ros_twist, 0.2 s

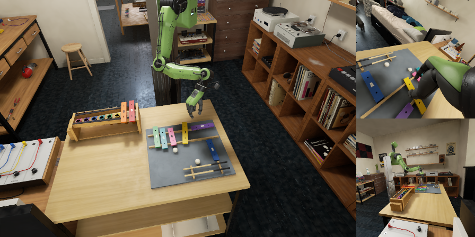R 406 -494 184, 14 -5 -99, -39 -92 -1, 21, tips 15 21 125, 15 72 125, 7 44 74, -10 40 66. Base. Camera 801 -1305 981, -39 62 -68, 86 51 -3

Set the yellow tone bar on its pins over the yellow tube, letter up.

twist: {linear: {x: -0.019, y: -0.010, z: -0.036}, angular: {x: 0.04, y: 0.04, z: -0.18}}
gripper: {position: 0.022}
thumb: {thumb_x: -0.005, thumb_y: -0.005, thumb_z: -0.005}
index: {index_x: 0.001, index_y: 0.012, index_z: 0.000}
middle: {middle_x: 0.000, middle_y: 0.000, middle_z: 0.000}
ring: {ring_x: 0.000, ring_y: 0.000, ring_z: 0.000}
cmd_vel: {linear: {x: 0.000, y: 0.000}, angular: {z: 0.00}}
